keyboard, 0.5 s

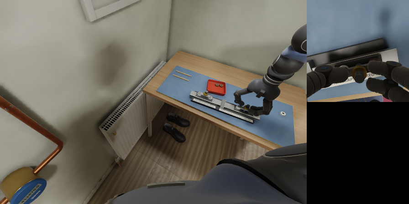R 469 537 393, 0 100 1, 71 0 -70, 27, tips 0 -26 159, 15 24 160, -15 24 160. Base. Camera 607, 0 78 62, 100 -1 0

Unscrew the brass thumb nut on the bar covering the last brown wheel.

> d2 e51
